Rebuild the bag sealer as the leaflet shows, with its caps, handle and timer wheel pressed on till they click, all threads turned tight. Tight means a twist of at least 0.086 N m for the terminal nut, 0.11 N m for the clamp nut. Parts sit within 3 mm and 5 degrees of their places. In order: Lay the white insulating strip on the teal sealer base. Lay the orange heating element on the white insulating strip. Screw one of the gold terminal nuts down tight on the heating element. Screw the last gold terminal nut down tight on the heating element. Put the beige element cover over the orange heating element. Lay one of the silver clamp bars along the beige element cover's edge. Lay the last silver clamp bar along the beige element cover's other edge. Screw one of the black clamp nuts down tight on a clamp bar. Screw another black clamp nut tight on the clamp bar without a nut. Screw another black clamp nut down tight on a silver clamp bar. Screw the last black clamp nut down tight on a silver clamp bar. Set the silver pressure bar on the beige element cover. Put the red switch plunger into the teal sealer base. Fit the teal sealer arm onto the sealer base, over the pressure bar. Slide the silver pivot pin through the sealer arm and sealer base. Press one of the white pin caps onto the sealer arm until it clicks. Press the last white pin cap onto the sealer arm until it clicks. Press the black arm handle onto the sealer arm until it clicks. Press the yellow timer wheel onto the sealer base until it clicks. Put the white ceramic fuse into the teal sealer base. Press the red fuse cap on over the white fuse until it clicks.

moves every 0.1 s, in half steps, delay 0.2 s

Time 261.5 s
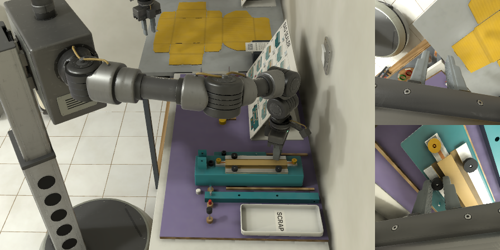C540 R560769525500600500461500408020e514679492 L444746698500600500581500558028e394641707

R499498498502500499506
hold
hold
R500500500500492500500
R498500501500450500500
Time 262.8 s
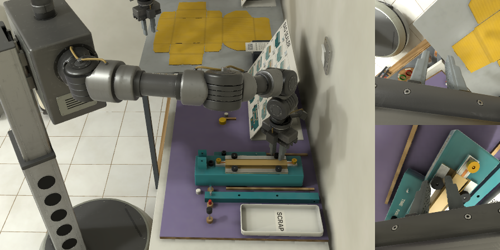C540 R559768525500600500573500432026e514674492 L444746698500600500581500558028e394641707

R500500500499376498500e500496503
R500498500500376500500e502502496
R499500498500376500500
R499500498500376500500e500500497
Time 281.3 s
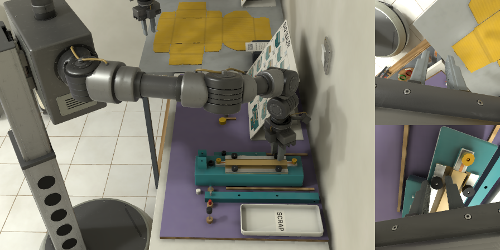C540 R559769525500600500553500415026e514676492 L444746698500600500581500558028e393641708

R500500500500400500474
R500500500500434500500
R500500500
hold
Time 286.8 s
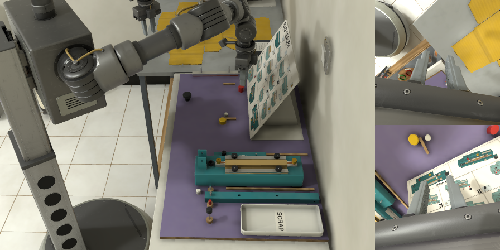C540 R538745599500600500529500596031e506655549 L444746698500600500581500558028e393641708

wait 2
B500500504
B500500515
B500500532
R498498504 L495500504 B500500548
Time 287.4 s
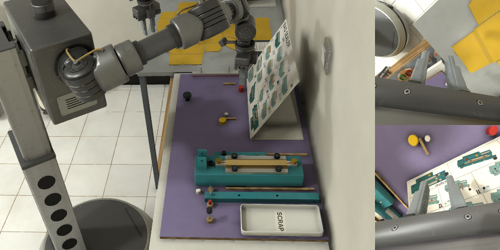C540 R538745600500600500528500596031e506654550 L443746698500600500581500559028e393641708

R495498507 B500500560
R495498507 B500500568
L497500500 B500500572
B500500571
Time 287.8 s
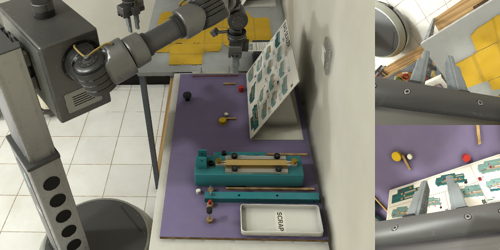C540 R530745624500600500514500599031e507655566 L422746707500600500571500570028e375641709

B500500566
B500500557
B500500545
B500500530
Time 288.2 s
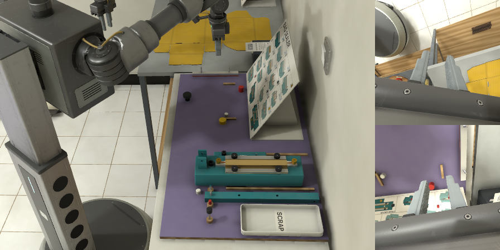C540 R514745654500600500494500600031e503655593 L392746714500600500556500583028e345641706

R505500496 B500500513
R506500495 L506498498
hold
hold
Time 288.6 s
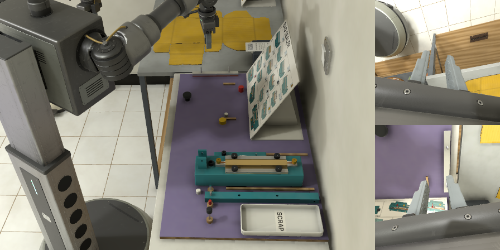C540 R507745664500600499487501599031e499655605 L380747715500600500550500587028e331641702

hold
hold
hold
hold
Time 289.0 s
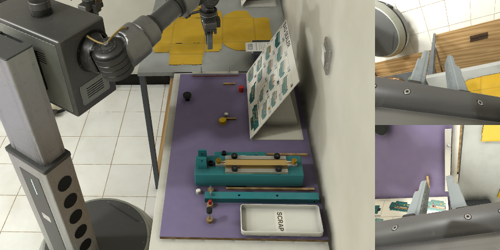C540 R508745663500600500487500599031e499655605 L381746714500600500550500587028e331641702

hold
R503514503500502500500
R502532509500506500500
R507564518500512500500
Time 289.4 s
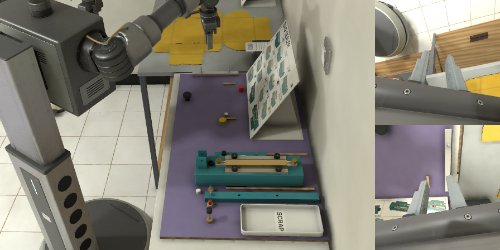C540 R508745663500600500487500599031e499655605 L381746714500600500550500587028e331641703

R511590525500516500500
R514604528500518500500
R512600526502518499500
R509578519502514499500
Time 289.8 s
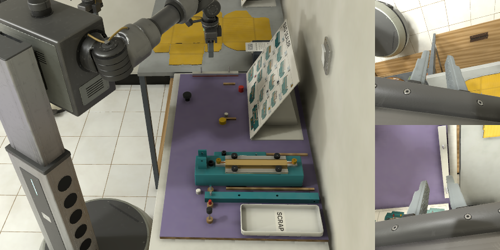C540 R509759667500600499496501600031e497665609 L381746714500600500550500587028e331641702

R506550513502510499500
R504522507
hold
hold
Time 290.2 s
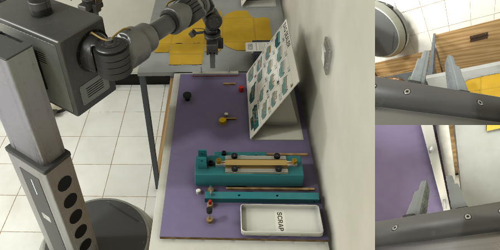C540 R511774671500600500505500600031e489680615 L381746714500600500550500587028e332641703

hold
R502516499
R500532500
R500544500
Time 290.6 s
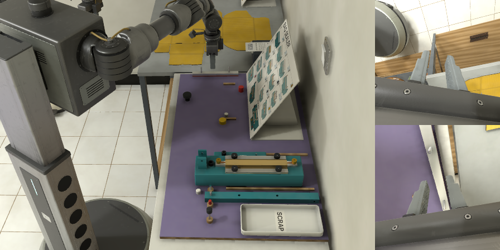C540 R511774671500600500505500600031e489682616 L381746714500600500550500587028e332641703

R500544500
R500536500
R500524500
R500512500
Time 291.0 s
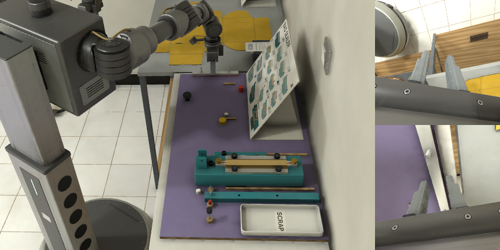C540 R511783671500600500505500600031e486689617 L381746714500600500550500587028e331641702

R500504500
hold
R502498499500502500469
hold
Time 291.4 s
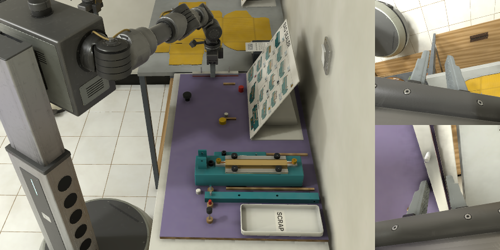C540 R511785671500600500505500600031e484692617 L381746714500600500550500587028e331641703

R500500500
R500500500
hold
hold
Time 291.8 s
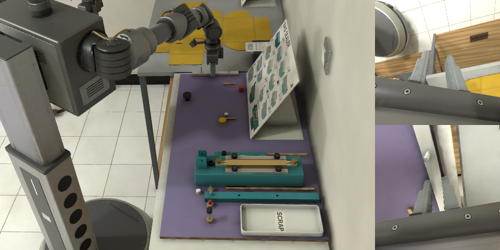C540 R511785671500600500506500600017e484692617 L381746714500600500550500587028e332641703

R500484500
R502468493500498500500e525468489
R508452467500492500500e569448461
R513442436500484500500e607432428
R522434409500476500500
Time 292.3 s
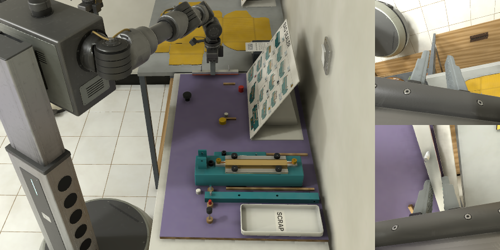C540 R511782671500600500506500600017e486689617 L381746715500600500550500587028e331641703

R524438390501470502500
R524442381500468503500
R523442380498468501500
R523442383498470501500
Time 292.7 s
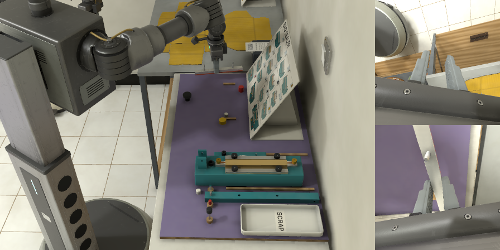C540 R515770654501600501490499600017e509675598 L382746714500600500550500587028e332641703

R523442380498470501500
R524444378498470501500
R524446378497470500500e531454386
R524446384497470500500e522458388
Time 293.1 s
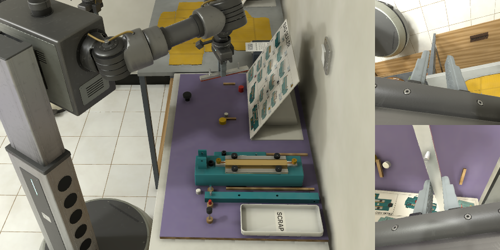C540 R520758631501600501469499595017e523663574 L381746715500600500550500587028e332641703

R520450395498472501500e513460393
R516462417498478501500e506468418
R510476444498486501500
R505488472
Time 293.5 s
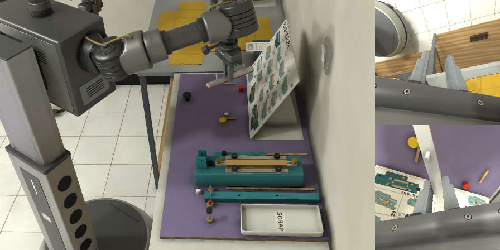C540 R525747607501600501450499586017e528655550 L381746714500600500550500587028e332641703

hold
hold
hold
hold
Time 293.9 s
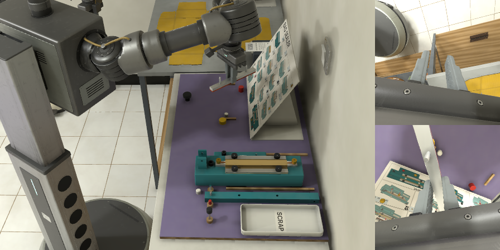C540 R526744600500600501444499583017e529652543 L381746714500600500550500587028e332641703

B500500497
B500500487
B500500471
R502500496 L504500499 B500500454
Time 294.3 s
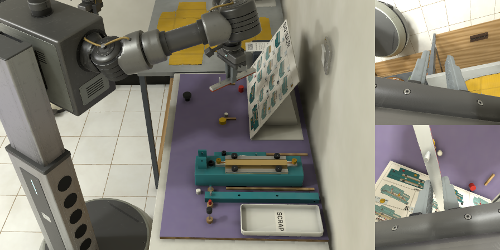C540 R526744600500600501445500583017e529652543 L382746714500600500550500587028e332641703

B500500441
B500500432
R502500496 B500500428
L500498500 B500500427
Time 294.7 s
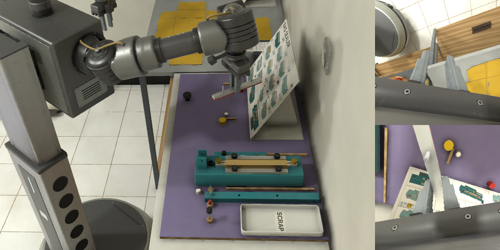C540 R530744582500600500455500589017e525652524 L400747713500600500560500580028e349641707

B500500431
B500500441
L497500500 B500500451
B500500467
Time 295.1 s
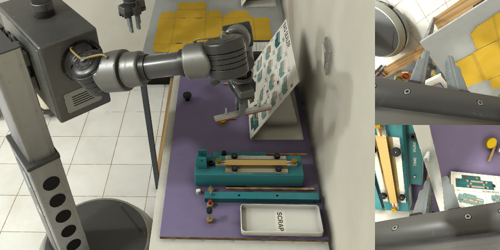C540 R531744549500600501474499597017e515653494 L431746704500600500575500566028e380641709

R498498504 B500500482
L495502504
R498498507
hold
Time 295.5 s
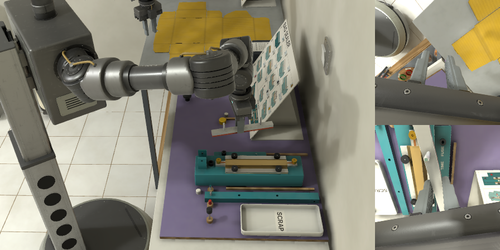C540 R529744532500600501484499599017e507653479 L445746697500600500582500558028e395641707

hold
hold
hold
hold
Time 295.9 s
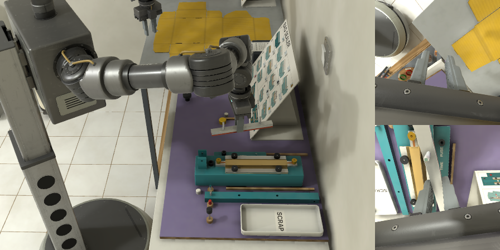C540 R528744533500600500484500599017e507652480 L445747697500600500582500558028e395641707

L498500501
hold
hold
R508512491500506500500
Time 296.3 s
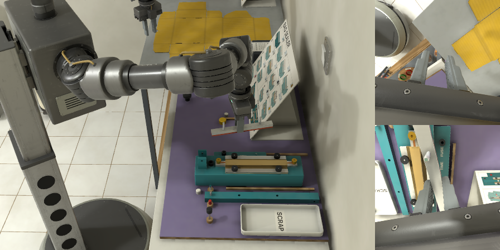C540 R528744533500600501484500599017e507653480 L445746697500600500582500558028e395641707

R520530480500512500500
R538554464500522500500
R549568455500526500500
R544562459500524500500
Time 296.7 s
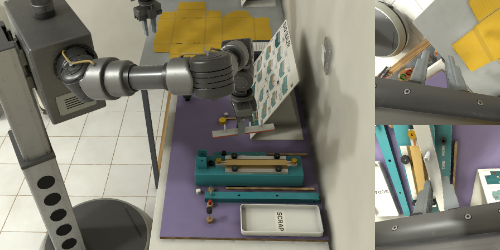C540 R530747531500600500488500599017e507654479 L445746697500600500582500558028e395641707

R530542471500518500500
R515518487
hold
R498498501499500498500
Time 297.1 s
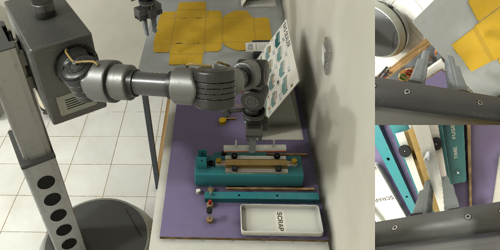C540 R539759523499600500505500600017e508662478 L445746697500600500582500558028e395641707

hold
hold
R500512487
R499522477
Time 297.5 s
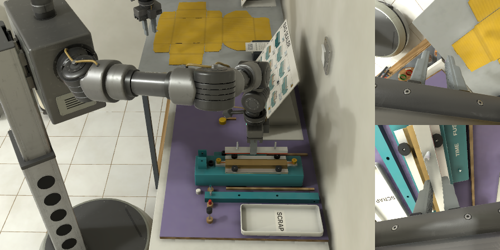C540 R539759523500600500506500600017e508662478 L445746697500600500582500558028e395641707

R499524477
R500518487
R500514494
R499514498e500516497
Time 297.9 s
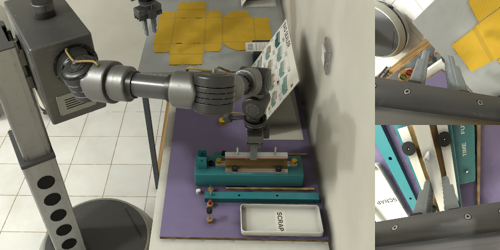C540 R539763520500600500506500600017e508665476 L445746697500600500582500558028e395641707

R500512500e500520497
R500512500e500522497
R500508500
hold
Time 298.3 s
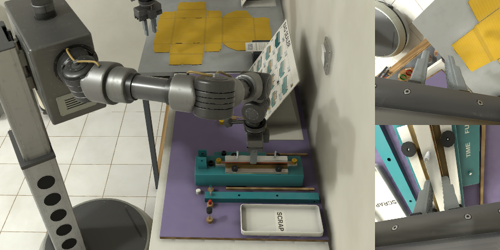C540 R539766519500600500506500600017e508668475 L445747697500600500582500558028e395642707

hold
hold
R500502500500500500511
hold
hold
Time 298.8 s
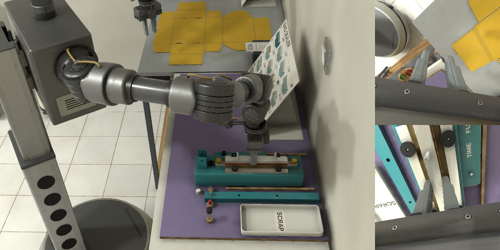C540 R539767519500600500506500600017e508669475 L445746697500600500582500558028e395642707

hold
R498490501
R498474501
R484462487500518500494
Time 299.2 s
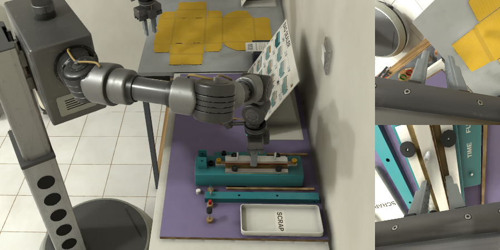C540 R539767519500600500506500600028e508669475 L445746697500600500582500558028e395642707

R460462466500548500500
R434480446500578500500
R421504433500596500500
R414526429500604500500e448522418
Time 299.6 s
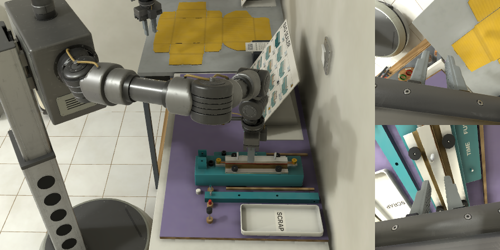C540 R536761516500600500521500598022e505667470 L445747697500600500582500558028e395642707

R414536429500608500500
R417536434501606502500
R416536433500606503500
R428530441498590501500
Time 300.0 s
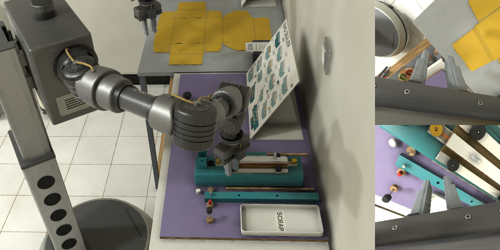C540 R519764502501600500579499561022e494671453 L445746697500600500582500558028e395641707

R448522458500564500500
R469514476500538500500
R488506492500518500500
hold
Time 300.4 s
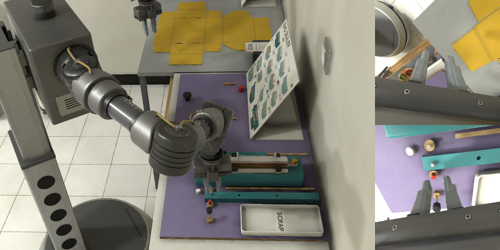C540 R504771491501600500600499502022e482677441 L445746697500600500582500558028e395641707

hold
hold
R500516500
R500532500
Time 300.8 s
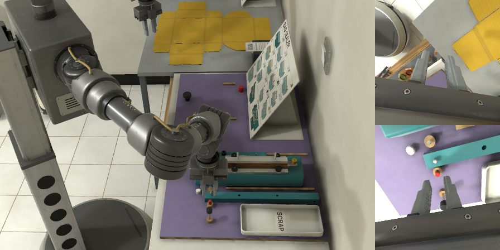C540 R503771490501600500600499494022e481677439 L445746697500600500582500558028e395641707

R502544499500498503500
R500544500
R500536500
R500524500
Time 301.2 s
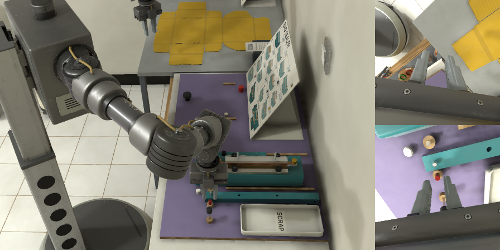C540 R503777489500600500600500495022e483678441 L445746697500600500582500558028e395641707

hold
hold
hold
R500500500502500499478
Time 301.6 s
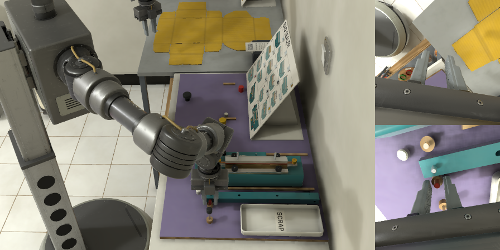C540 R503783489499600500600501495022e485680443 L445746697500600500582500558028e395641707

hold
R498500501500500500500
R498500501
hold
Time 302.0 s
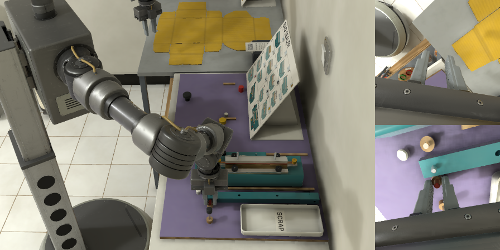C540 R503783489500600500600500495010e484680442 L445746697500600500582500558028e395641707

R500500500
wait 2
R500488500
R500476500
R500460500
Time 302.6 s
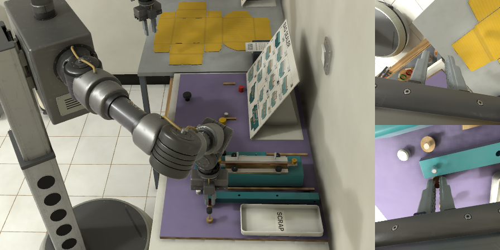C540 R503783490500600500600500495009e484680442 L445746697500600500582500558028e395641707

R500448500500498500500
R500422503500482500500
R500404506500466500500
R500416506498464501500
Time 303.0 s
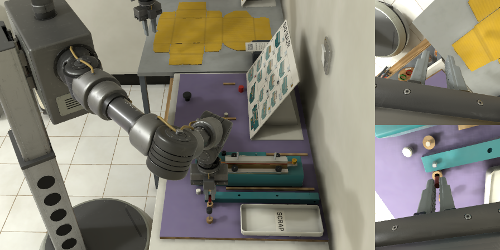C540 R503775490500600500600500496009e482678440 L445746697500600500582500558028e395641707

R501444504498470501500
R502460506498474501500
R501462504500476500500e503480503 Le500500500
R500462506500476500500e503470503 Le498500501
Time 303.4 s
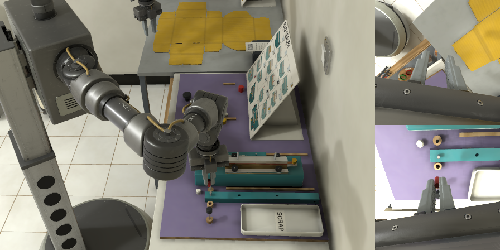C540 R503759491500600500598500518009e479675438 L445746697500600500582500558028e395641707

R501460504500476500500e501466504
R499458508500472500500e504462507
R503446540500448500500e526442530
R506436577500420500500
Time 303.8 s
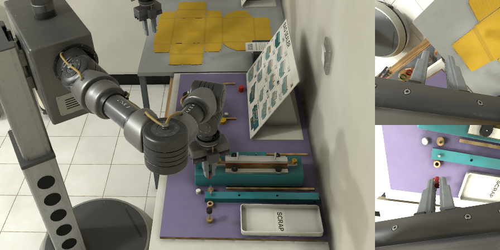C540 R503751492500600500594500535009e480670438 L445746697500600500582500558028e395641707

R506462608498404501500
R507504621498404501500
R504558600501410502500
R502594567504418502500e559544571
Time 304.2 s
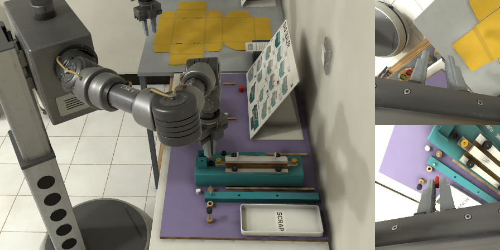C540 R504741505500600499566500576009e489656450 L445746697500600500582500558028e395641707

R501592531504438502500e537562537
R500566513504460499500e519552516
R501534504503480497500e506532500
hold
